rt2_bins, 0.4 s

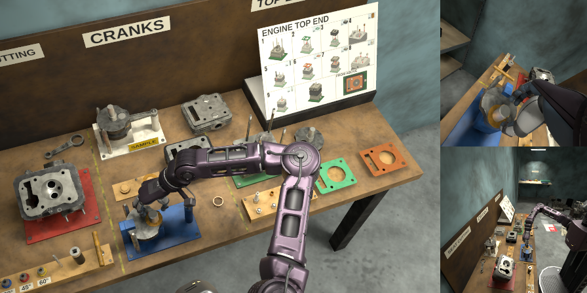R 463 -103 137, -1 3 -100, 42 91 2, 39, tips 13 13 104, 20 65 105, 5 65 105, -8 34 55, -18 33 50. Base. Camera -31 86 1210, 43 -35 -83, -58 -81 4

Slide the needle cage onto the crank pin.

0 119 64 126 127 126 113 115 128 128 128 128 128 128 128 128 128 128 128 128 128 128 128 128 128 128
